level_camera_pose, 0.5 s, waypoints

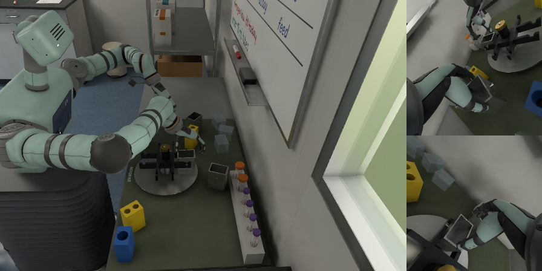R -24 663 775, 0 100 0, 100 0 4, 72, tips 12 -3 104, 18 82 105, 3 82 105. L -142 637 996, 0 100 1, -86 0 50, 59, tips 12 -4 104, 17 -75 105, 3 -75 105. Base. Camera 801, 2 61 79, 100 -4 0
R494666444500600500600500504072t500500500i500500500m500500500 L465659499500600501414500550059t500500500i500500500m500500500 B500500500

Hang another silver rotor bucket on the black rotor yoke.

R519668432500600500597500475072t500499500i500499500 L457651463501600500401501515044t501477498i500515499m500508499
